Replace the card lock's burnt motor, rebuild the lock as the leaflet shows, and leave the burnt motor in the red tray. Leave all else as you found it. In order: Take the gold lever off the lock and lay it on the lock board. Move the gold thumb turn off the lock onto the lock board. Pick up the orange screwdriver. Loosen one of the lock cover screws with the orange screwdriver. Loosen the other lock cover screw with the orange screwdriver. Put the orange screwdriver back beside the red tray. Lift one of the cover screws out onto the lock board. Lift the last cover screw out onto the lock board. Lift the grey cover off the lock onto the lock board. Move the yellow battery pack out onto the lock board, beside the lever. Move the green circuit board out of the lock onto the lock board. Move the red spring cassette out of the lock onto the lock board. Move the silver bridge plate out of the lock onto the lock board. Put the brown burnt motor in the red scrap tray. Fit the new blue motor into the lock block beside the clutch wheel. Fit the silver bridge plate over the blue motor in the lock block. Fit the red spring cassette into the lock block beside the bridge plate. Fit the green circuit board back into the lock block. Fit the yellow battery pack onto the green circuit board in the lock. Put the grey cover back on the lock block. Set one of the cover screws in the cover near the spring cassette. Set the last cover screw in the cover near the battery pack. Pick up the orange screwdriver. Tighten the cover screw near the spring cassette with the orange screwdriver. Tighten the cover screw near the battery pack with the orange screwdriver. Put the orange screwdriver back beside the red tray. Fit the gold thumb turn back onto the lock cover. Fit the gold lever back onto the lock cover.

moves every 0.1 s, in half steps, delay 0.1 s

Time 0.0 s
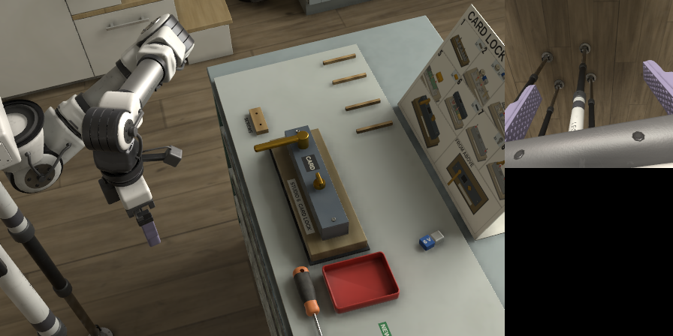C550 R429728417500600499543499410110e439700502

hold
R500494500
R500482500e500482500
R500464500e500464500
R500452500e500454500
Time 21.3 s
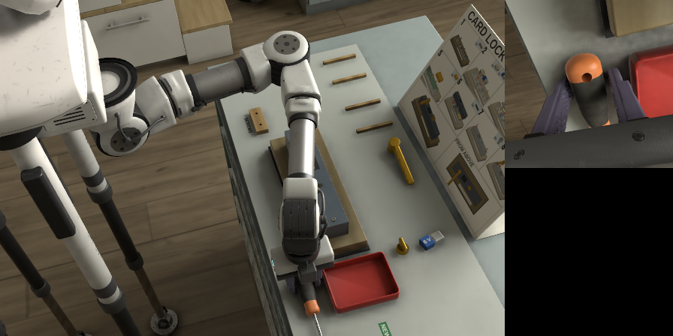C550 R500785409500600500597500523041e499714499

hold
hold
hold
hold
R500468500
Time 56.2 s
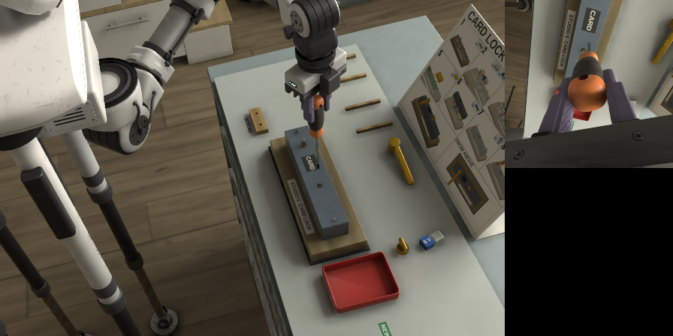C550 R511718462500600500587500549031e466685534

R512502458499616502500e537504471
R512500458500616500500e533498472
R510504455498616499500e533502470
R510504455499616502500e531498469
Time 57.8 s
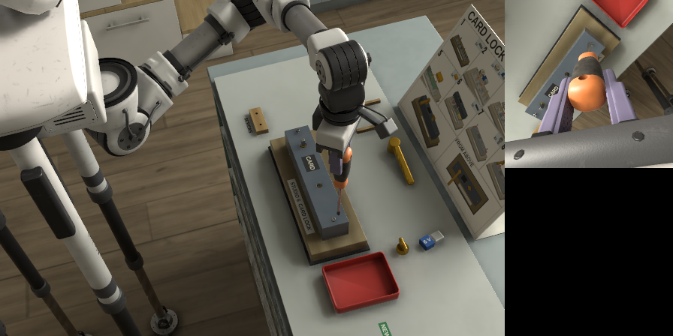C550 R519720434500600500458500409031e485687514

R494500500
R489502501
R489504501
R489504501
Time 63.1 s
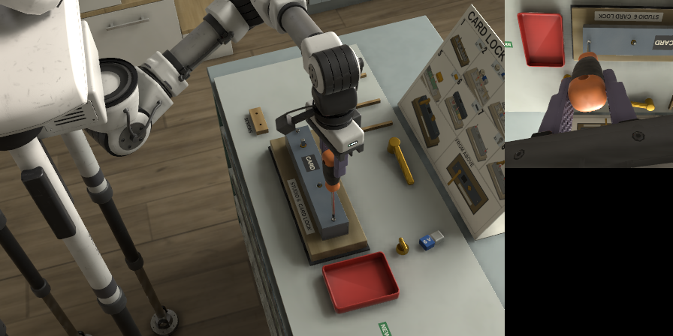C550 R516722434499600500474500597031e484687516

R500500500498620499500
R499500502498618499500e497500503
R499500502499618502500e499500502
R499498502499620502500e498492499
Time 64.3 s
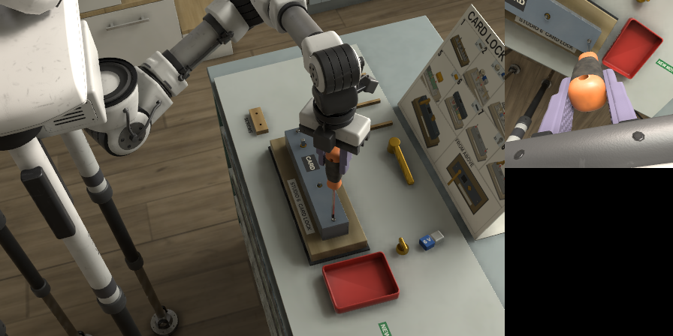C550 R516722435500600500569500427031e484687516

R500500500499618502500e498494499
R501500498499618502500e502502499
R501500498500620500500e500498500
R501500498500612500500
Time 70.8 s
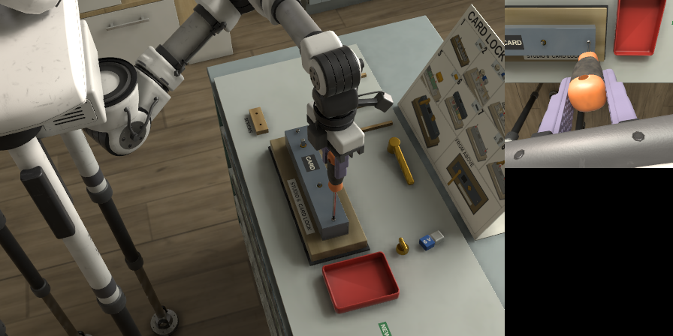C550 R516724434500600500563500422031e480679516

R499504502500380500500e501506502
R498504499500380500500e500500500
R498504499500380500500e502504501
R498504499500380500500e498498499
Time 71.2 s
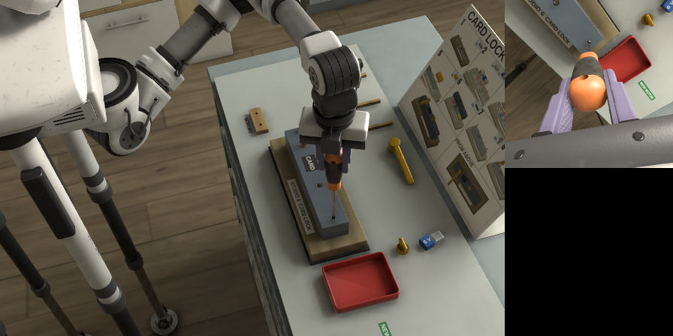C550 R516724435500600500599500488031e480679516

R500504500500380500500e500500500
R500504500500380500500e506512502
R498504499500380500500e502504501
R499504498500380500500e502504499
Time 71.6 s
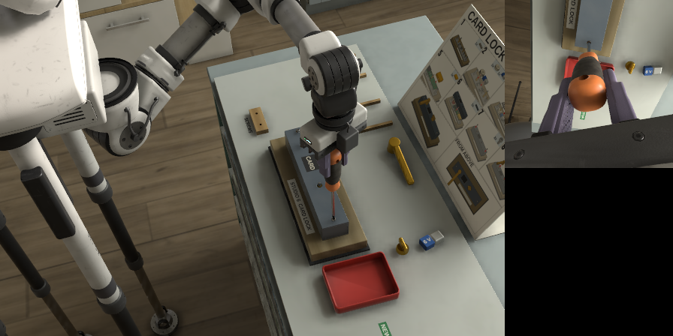C550 R516724435500600500565500576031e480680516

R499504498500380500500e502502501
R501504498500380500500e502502499
R500504500500380500500e502504501
R500504500500380500500e500500500
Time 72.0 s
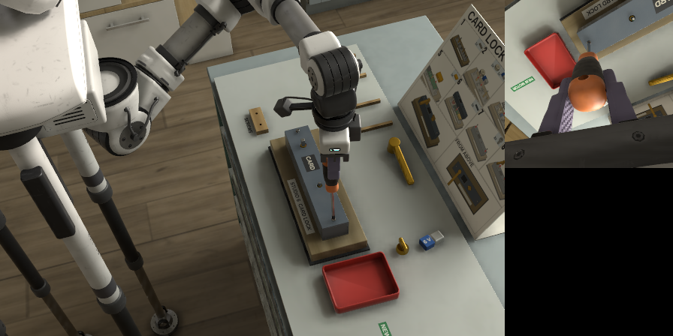C550 R516724434500600500483500598031e480680516

R501504498500380500500e498494499
R501504498500380500500e502504499
R501504498502388501500e501498498
R502504501500428500500
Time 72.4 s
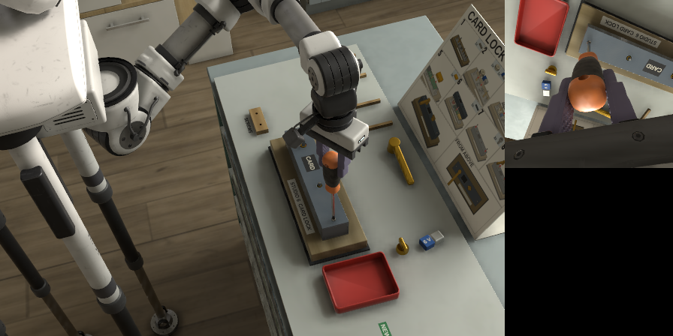C550 R516724434500600500413500550031e480679516

R500504500500472500500
hold
R500504500
R500502500
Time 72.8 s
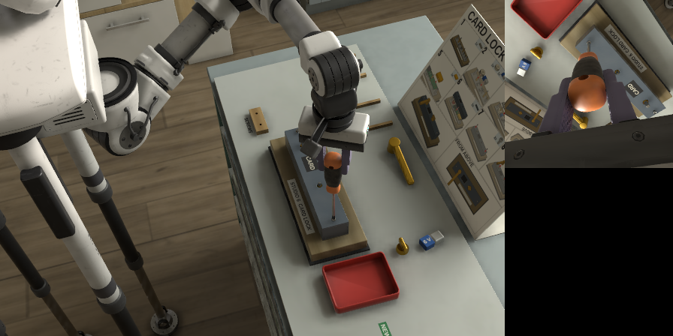C550 R516724434500600500405500530031e479677516

R500496500
R500488500500508500500
R500488500500550500500
R498494499500594500500e521540500
R500500500499616502500
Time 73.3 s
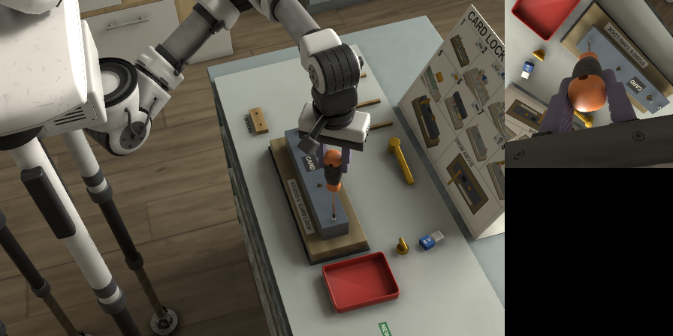C550 R516722434500600500410500544031e480678516

R500500500499618502500
R500498500499618502500e508518500
R498500501500620500500
R499500502500620500500e499502502
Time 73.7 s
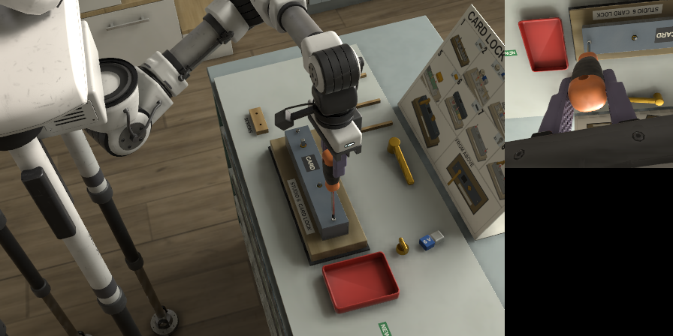C550 R516722434499600500485500599031e484688516

R500500500499620502500e499498502
R500498500499618502500e498494501
R500500500498618501500e496492501
R502500501499620502500e499502502
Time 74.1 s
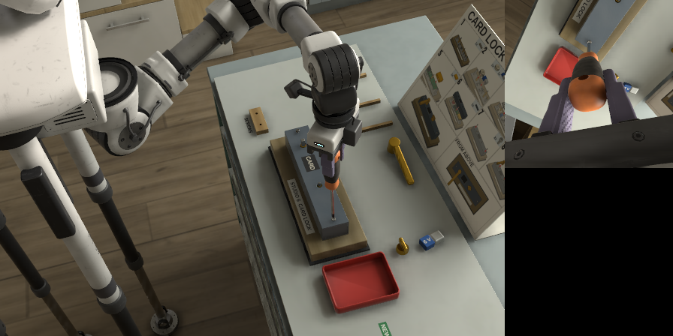C550 R516722434500600500567500575031e484687516

R501500502500620500500e500502500
R502500501500620500500e502506501
R500500500499618502500e498494499
R500498500499618502500e502504499
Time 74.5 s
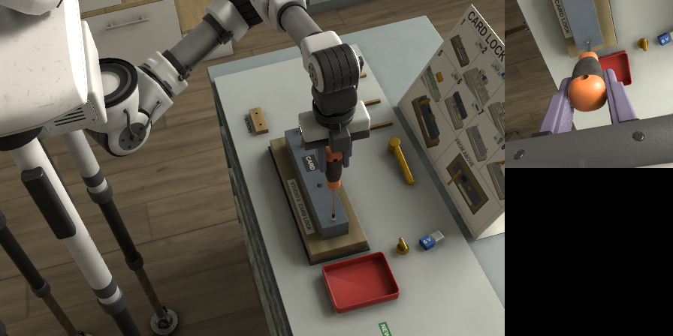C550 R516722435500600500600500496031e484687516

R502498501499620502500e500500500
R502500499499620502500e502502499
R501500498500620500500e498494499
R501500498500620500500e502504499
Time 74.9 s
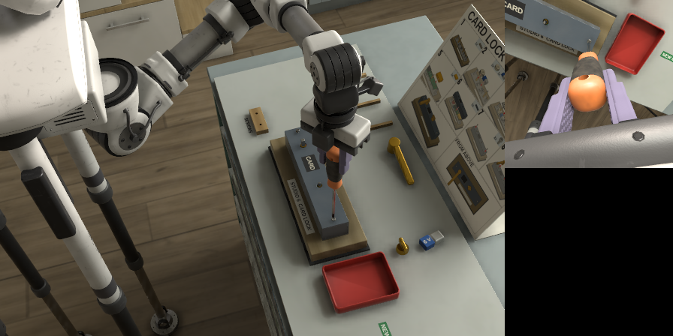C550 R516722435499600500561500420031e484687516

R500500500499618502500e500500500
R500500500499618502500e500498500
R500500500500612500500e498494499
R499508498500572500500
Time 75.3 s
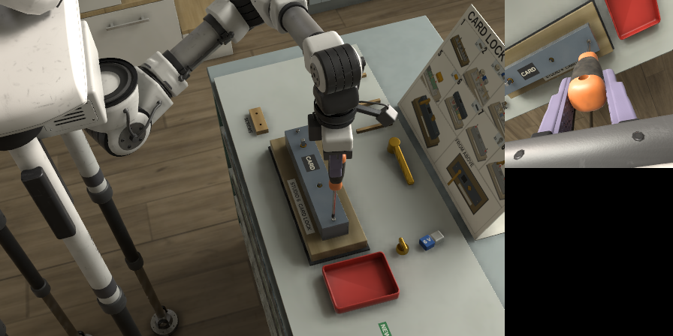C550 R516722434500600500478500402031e484687516

R500514500500518500500
R500510500500456500500
R499504502500408500500
R499504502500384500500e482468503
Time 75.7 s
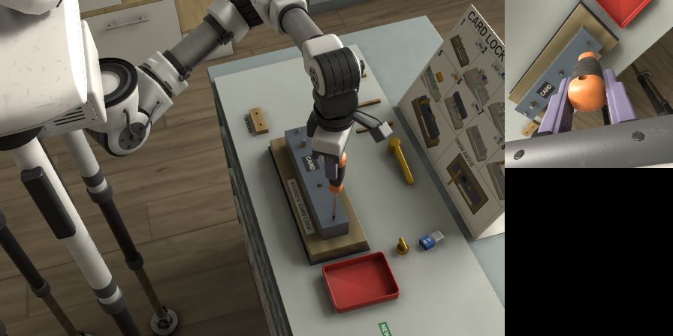C550 R516724434500600500480500402031e483685516

R499504502500380500500
R499504502500380500500e485472500
R498504501500380500500e492486500
R498504499500380500500e500502500
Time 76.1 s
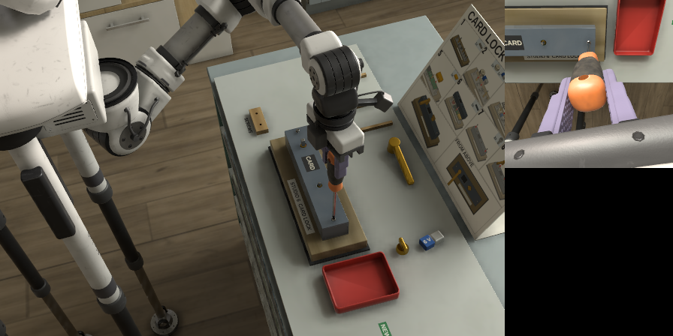C550 R516724435500600500562500422031e480679516

R498504499500380500500e502504501
R500504500500378500500e504506501
R500504500500378500500e504508501
R500504500500380500500e499500502
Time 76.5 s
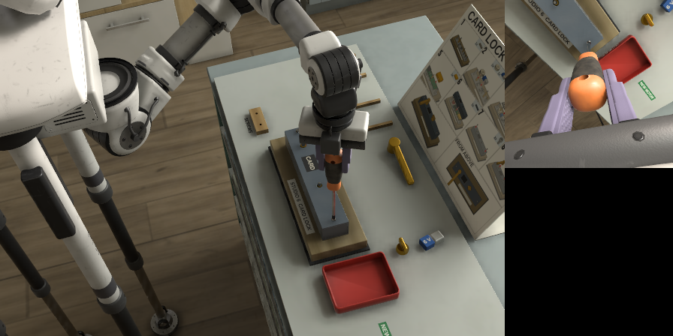C550 R516724435500600500600500499031e480680516

R498504499500380500500e501504502
R498504499500380500500e498498501
R498504499500380500500e500504500
R500504500500380500500e502504501
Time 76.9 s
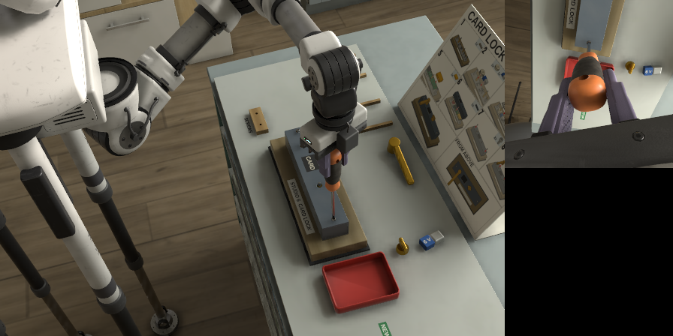C550 R516724435500600500565500576031e480679516

R501504498500380500500e500500500
R501504498500378500500e502504501
R499504498501378498500e500500500
R501504498501380498500e502504501
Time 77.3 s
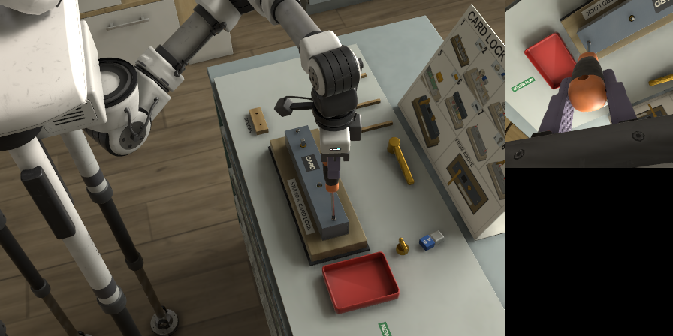C550 R516724434500600500482500598031e480679516

R500504500500380500500e498496499
R502504501500380500500e500500500
R502504501500388500500e502504501
R500504500500428500500
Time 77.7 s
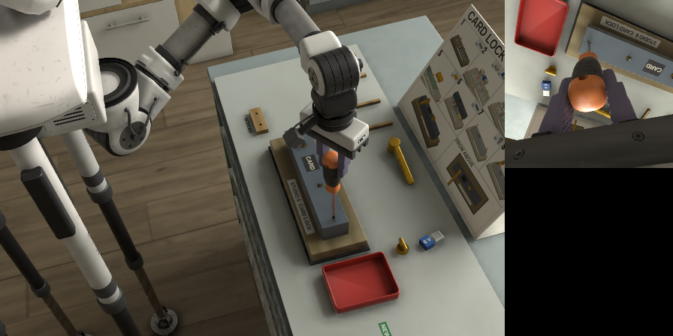C550 R516724434500600500413500550031e480679516

R500504500500472500500
hold
hold
R500496500
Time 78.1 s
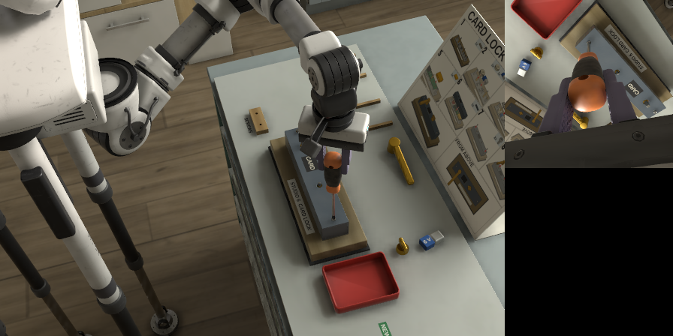C550 R516724434500600500405500530031e480678516

R500488500500508500500
R500486500500548500500e513520497
R500494500500594500500e523542498
R500500500499616502500
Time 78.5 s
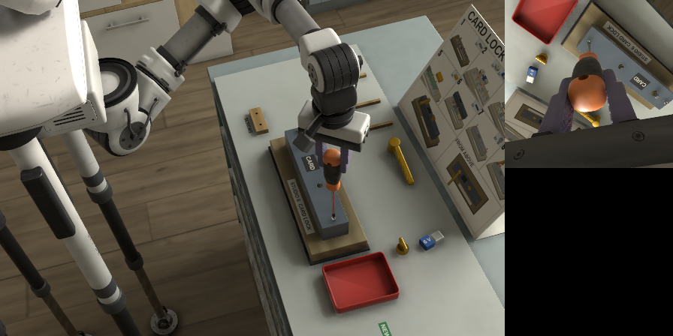C550 R516722434500600500421500561031e482683516

R500500500499618502500
R498500499500618500500e509516498
R500500500500620500500e498494501
R499500502500620500500e498496501
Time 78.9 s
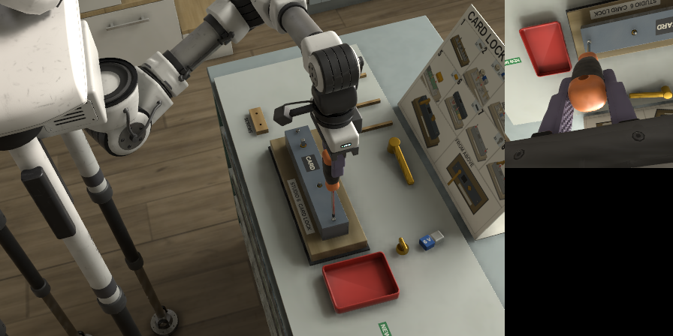C550 R516722434500600500496500600031e484687516

R499500502499618502500e495494503
R500500500499618502500
R502498501499620502500e500500500
R502500501499620502500e499500502
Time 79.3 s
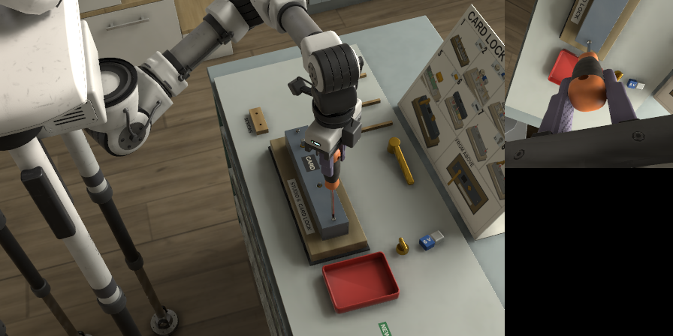C550 R516722434499600500575500567031e484687516

R500498500500620500500e498494501
R500500500498620499500e502506501
R502500501499618502500e499502502
R502500501499618502500e498496499
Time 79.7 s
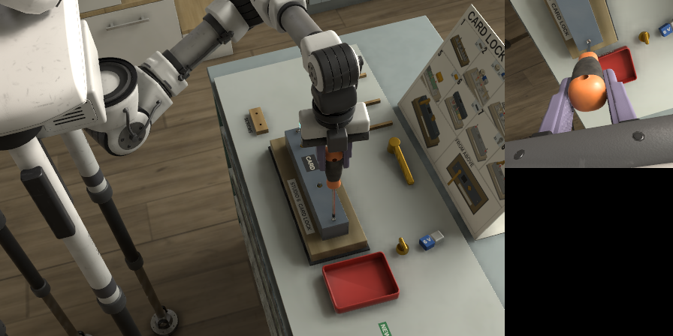C550 R516722435500600500599500485031e484688516

R500498500499620502500e501498498
R500498500499620502500e498494499
R501500498500620500500e502502499
R501500498500620500500e501500498
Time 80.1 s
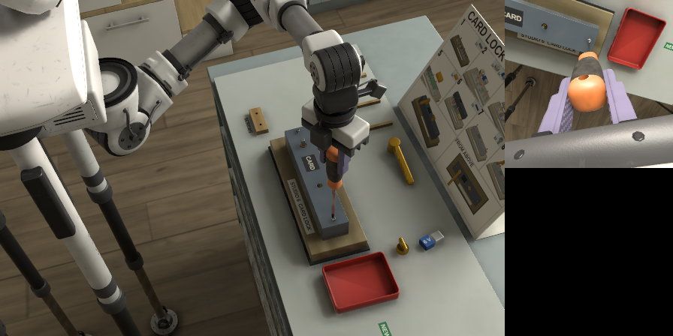C550 R516722434500600500551500414031e484687516

R500500500499620502500e502504499
R500500500499618502500e498494499
R501500498500610500500
R500508500500570500500e504512499
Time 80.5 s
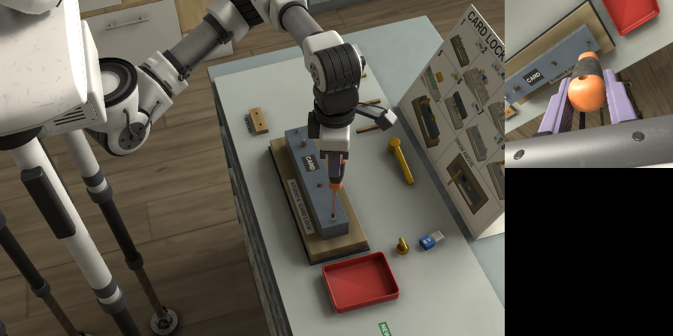C550 R516722434500600500469500405031e485688515

R500514500500520500500
R500510500500458500500
R499504502500410500500
R499504502500386500500e484470504
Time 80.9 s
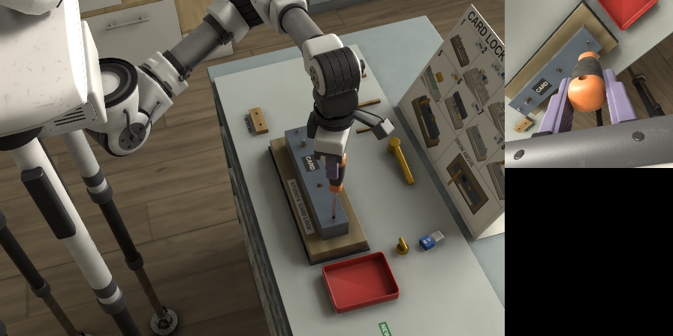C550 R516724434500600500490500401031e483686516

R499504502500382500500
R500504500502382501500
R498504499502382501500e492484500
R498504501500382500500e496496501
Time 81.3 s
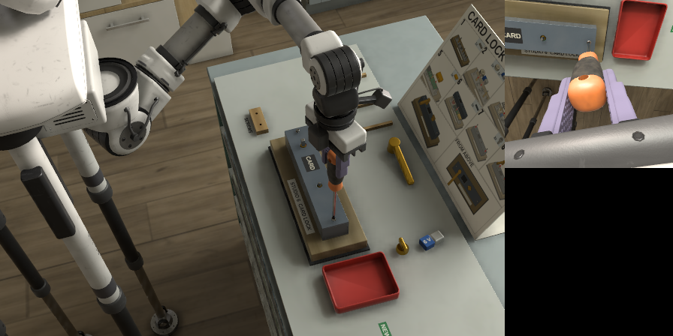C550 R516724434500600500569500428031e480679516

R498504501500384500500e501506504
R498504501500384500500e501506502
R498504499500382500500e500500500
R500504500500382500500e502504501
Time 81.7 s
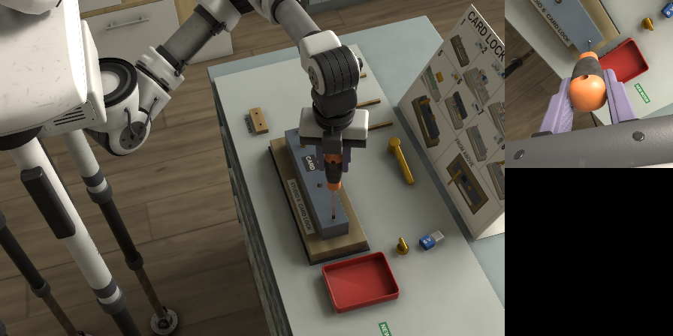C550 R516724435500600500600500505031e480679516

R500504500500382500500e500500500
R500504500500382500500e502506501
R498504499500382500500e500502500
R498504499500384500500e502502501
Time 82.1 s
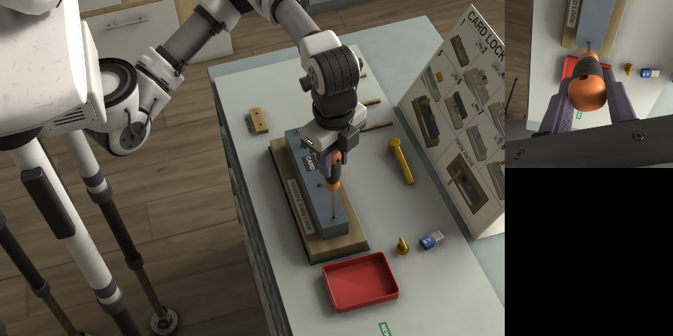C550 R516724435500600500569500572031e480679516

R498504499500384500500e502504501
R501504498500382500500e501500498
R501504498500382500500e502504501
R501504498500382500500e501498498
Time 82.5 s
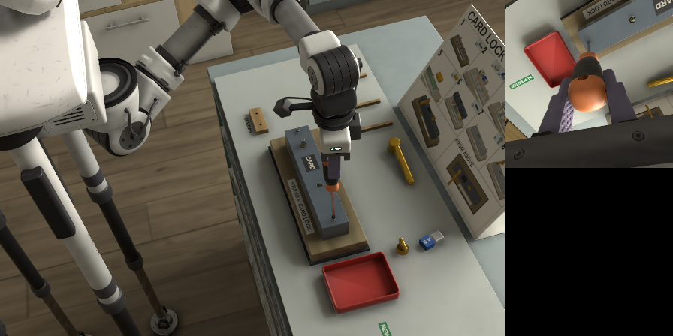C550 R516724434500600500480500598031e480679516

R500504500500382500500e502504499
R500504500500382500500e500500500
R500504500500382500500e504506499
R500504500500382500500e502502499
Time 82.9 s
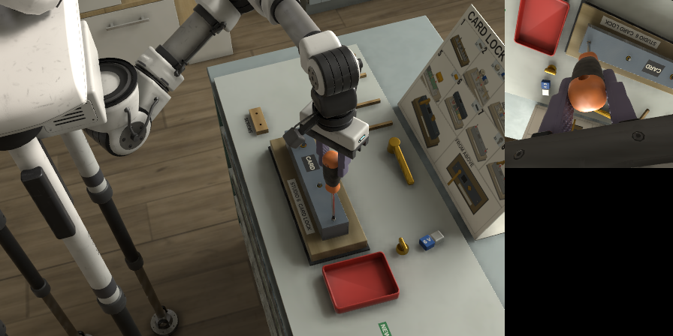C550 R516723434500600500412500548031e480679516

R502504501502392501500
R502504501502430501500
hold
hold
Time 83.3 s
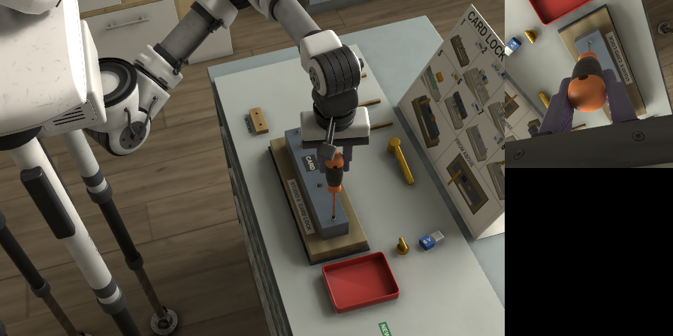C550 R516723434500600500400500498031e479676516

R499504502500500500500
hold
R500504500
R500502500
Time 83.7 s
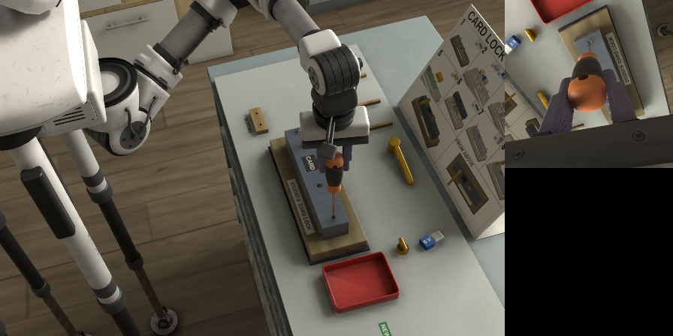C550 R516723434500600500400500498031e478676516

R500496500502508501500
R500488500500514500500
R500478500
R499476498500508500500
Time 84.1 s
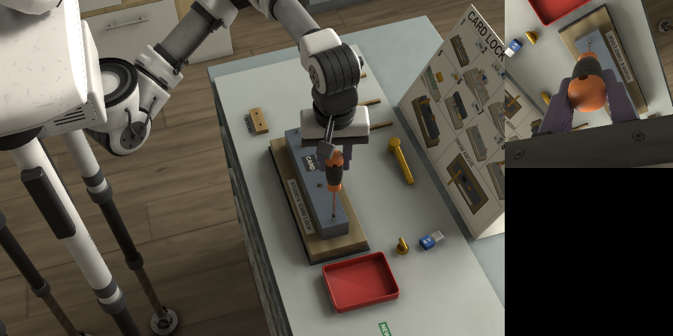C550 R516721434500600500400500504031e478675516

R495488482494534498500
R489502466485566494500e521546508
R486512453478590490500e528568510
R482516445477604485500e531576507
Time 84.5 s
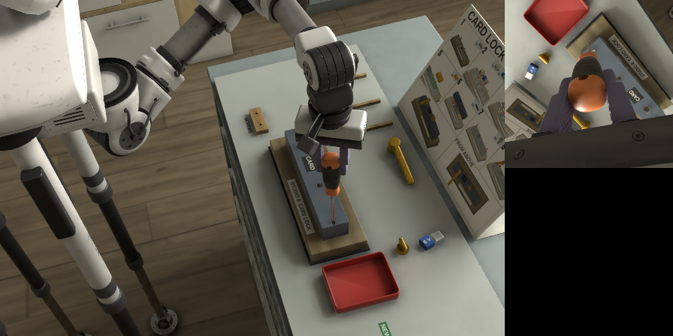C550 R514721428502599490411507544031e482683516

R481518441479610478500e531576500
R479520440479610471500e528578497
R479522442480608467500
R481524443481606464500
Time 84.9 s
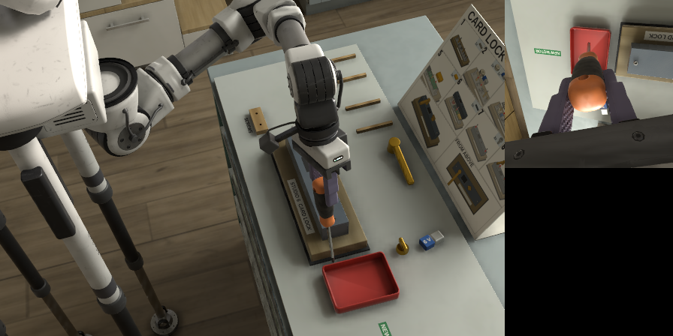C550 R511724417506596474463527589031e487695516

R481526441483604458500
R482526439482604451500
R482528439484600446500
R482530439485598442500
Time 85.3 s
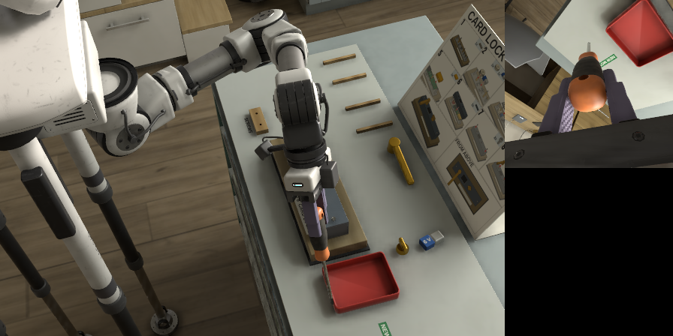C550 R507731403511588453553535578031e491714514

R480534436489596437500e509570482
R483538441489588437500
R487560457491562452500
R492580477495534472500
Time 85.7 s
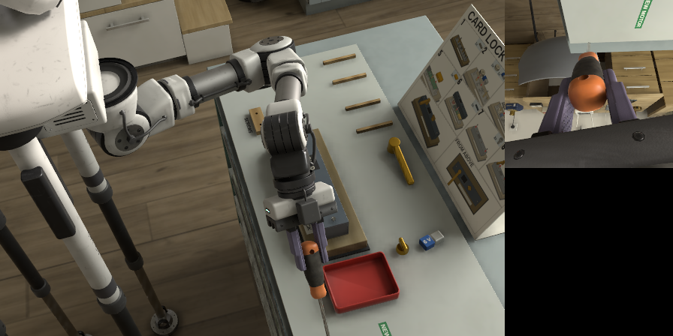C550 R503740391514578439596505529031e492728511

R494576490497514489500
R498560499501504498500
R496542513508500502500
R495532526515500504500
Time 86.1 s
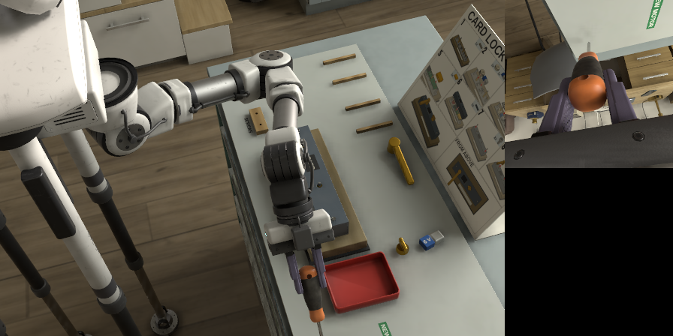C550 R503754391514578439597500523031e489736513

R493528531520500503500
R493534533526500505500
R493538533527500508500
R493540533527500508500
